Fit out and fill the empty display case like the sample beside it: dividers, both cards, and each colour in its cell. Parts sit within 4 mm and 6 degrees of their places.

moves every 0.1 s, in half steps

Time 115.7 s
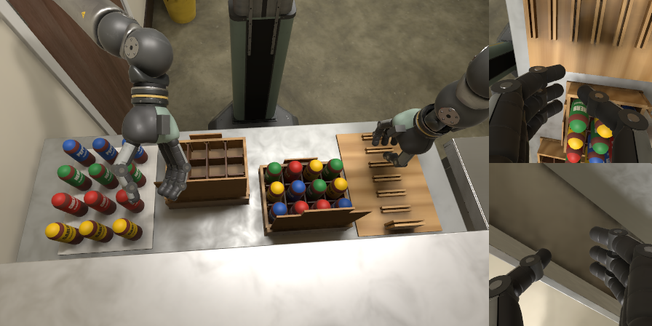C567 R463617289498549413576558531043t500469645i523529646m500529646r477529646e400596404 L590648326499599516506516401015t500517645i523485646m500485646r477485646e633540362

R501498502e470444465
Re475448469
Re479450470
Re484454472
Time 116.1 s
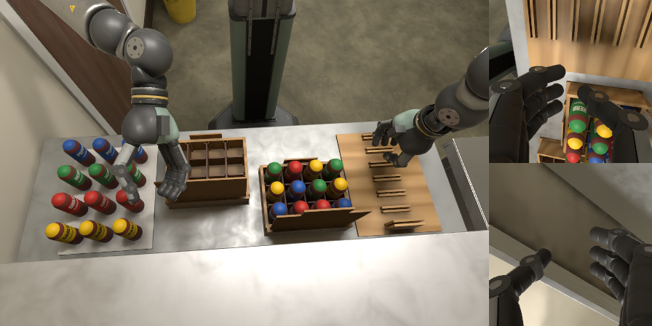C567 R463617289498549413576557531043t500469645i523529646m500529646r477529646e394584397 L590648326499599516506516401015t500517645i523485646m500485646r477485646e633540362

Re486456472
Re490460474
Re492460475
Re493462477
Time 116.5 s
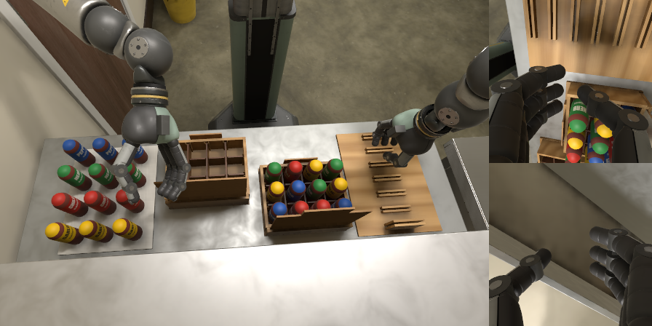C567 R464617289499549413576557531043t500469645i523529646m500529646r477529646e391574392 L590648326499599516506516401015t500517645i523485646m500485646r477485646e633540362

R500498503e496464477
Re497468479
Re499470480
Re500468479
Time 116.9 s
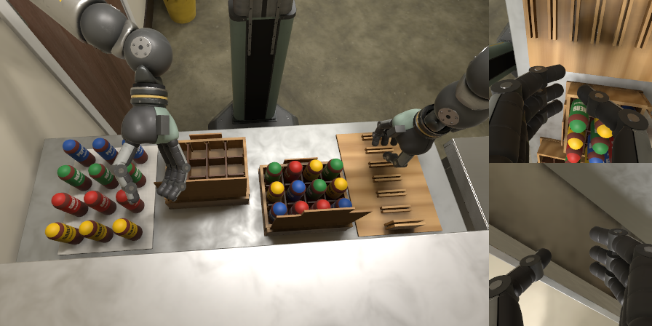C567 R463617289499549413576557532043t500469645i523529646m500529646r477529646e390567388 L590648326499599516506516401015t500517645i523485646m500485646r477485646e633540362

Re502468477
Re503470479
Re504468478
Re504468478
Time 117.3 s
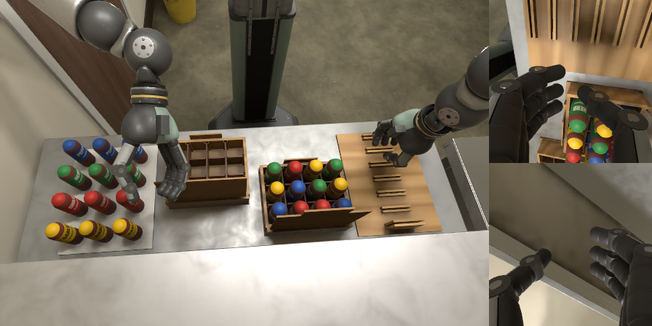C567 R463617289499549413576557532043t500469645i523529646m500529646r477529646e390559383 L590648326499599516506516401015t500517645i523485646m500485646r477485646e633540362

Re507470478
Re507468478
Re509466477
Re507472481
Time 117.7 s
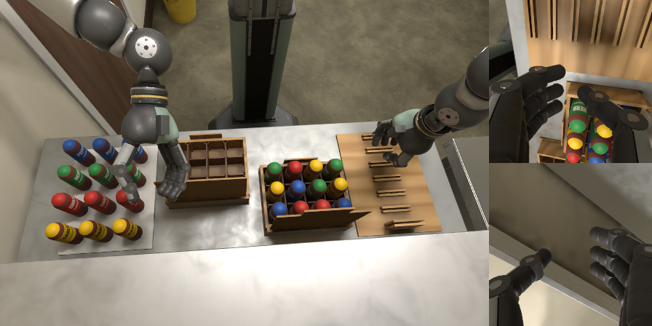C567 R464617289499550413575557532043t500469645i523529646m500529646r477529646e391552379 L590648326499599516506516401015t500517645i523485646m500485646r477485646e633540363

R500498503
hold
hold
hold
